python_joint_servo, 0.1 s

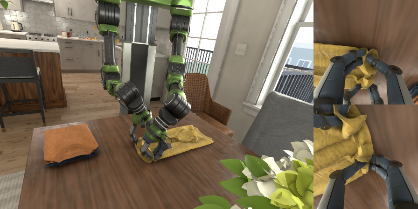R joints -10 14 92 37 -89 104, 571 -77 18, 12 -2 -99, -5 -100 2, 2, tips 0 -8 142, 12 11 145, -12 11 144. L joints -18 43 45 36 -72 118, 673 -44 19, -9 0 -100, 25 -97 -2, 0, tips 0 8 142, 12 -9 144, -12 -9 144. Torso joints 553. Base. Camera 1158 -210 465, -87 28 -39, 26 96 12
right.servo_j([-0.170, 0.237, 1.603, 0.638, -1.555, 1.823])
right.gripper.move(0.002)
right.move_thumb(0.000, -0.008, 0.142)
right.move_index(0.012, 0.011, 0.145)
right.move_middle(-0.012, 0.011, 0.144)
left.servo_j([-0.319, 0.754, 0.779, 0.632, -1.252, 2.061])
left.gripper.move(0.000)
left.move_thumb(0.000, 0.008, 0.142)
left.move_index(0.012, -0.009, 0.144)
left.move_middle(-0.012, -0.009, 0.144)
torso.move(0.553)
base.move(0.000, 0.000, 0.000)

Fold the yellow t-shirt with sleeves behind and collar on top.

right.servo_j([-0.177, 0.238, 1.594, 0.638, -1.546, 1.825])
right.gripper.move(0.000)
right.move_thumb(0.000, 0.011, 0.131)
right.move_index(0.012, -0.007, 0.137)
right.move_middle(-0.012, -0.008, 0.136)
left.servo_j([-0.314, 0.749, 0.785, 0.632, -1.257, 2.058])
left.move_thumb(0.000, -0.010, 0.132)
left.move_index(0.012, 0.007, 0.137)
left.move_middle(-0.012, 0.006, 0.137)
